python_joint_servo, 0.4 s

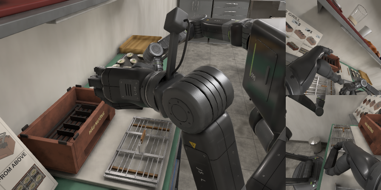R joints 82 62 -95 109 129 -57 -26, 329 -148 918, -53 22 -82, 39 92 0, 75, tips 15 2 125, 24 92 126, 6 92 126, -9 40 60, -21 39 55. L joints 41 30 14 120 78 -88 75, 447 200 1203, 8 -97 -23, -99 -10 8, 96, tips 15 12 123, 21 -106 124, 4 -106 125, -13 -107 122, -28 -104 102. Torso joints 288. Base. Camera 378 652 1397, 6 -87 -49, -100 -7 -1
right.servo_j([1.437, 1.076, -1.662, 1.910, 2.246, -0.987, -0.455])
right.gripper.move(0.075)
right.move_thumb(0.015, 0.002, 0.125)
right.move_index(0.024, 0.092, 0.126)
right.move_middle(0.006, 0.092, 0.126)
right.move_ring(-0.009, 0.040, 0.060)
right.move_little(-0.021, 0.039, 0.055)
left.servo_j([0.724, 0.516, 0.253, 2.098, 1.360, -1.543, 1.302])
left.gripper.move(0.096)
left.move_thumb(0.015, 0.012, 0.123)
left.move_index(0.021, -0.106, 0.124)
left.move_middle(0.004, -0.106, 0.125)
left.move_ring(-0.013, -0.107, 0.122)
left.move_little(-0.028, -0.104, 0.102)
torso.move(0.288)
base.move(0.000, 0.000, 0.000)

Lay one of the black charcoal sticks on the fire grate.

right.servo_j([1.473, 1.085, -1.634, 1.926, 2.259, -1.024, -0.413])
right.gripper.move(0.060)
right.move_thumb(0.016, 0.022, 0.125)
right.move_index(0.023, 0.083, 0.126)
right.move_middle(0.006, 0.081, 0.124)
right.move_ring(-0.009, 0.041, 0.057)
right.move_little(-0.021, 0.040, 0.053)
